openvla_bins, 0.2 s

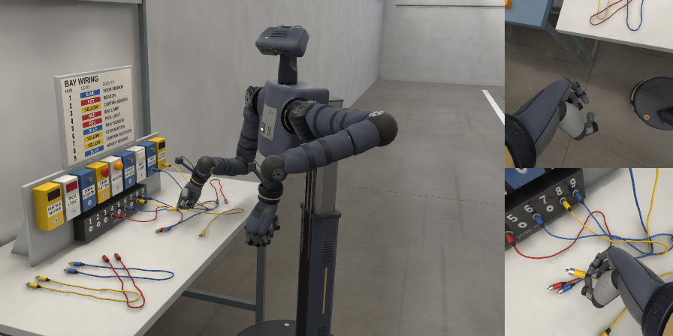R -295 173 1990, -38 88 -29, -28 19 94, 0, tips 18 36 106, 19 54 108, 7 44 65, -10 42 58, -22 41 53. L 43 199 1398, 38 71 60, 76 -60 23, 11, tips 17 -29 107, 18 -65 107, 7 -44 74, -10 -41 66, -21 -39 59. Base. Camera 803, 2 -96 -29

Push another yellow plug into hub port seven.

102 122 139 108 161 133 0 128 130 127 128 127 127 128 128 127 129 129 127 128 129 128 128 128 128 128 128 128 28 128 128 128 128 128 128 128 128 128 128 128 128 128 128 128 128 128 128
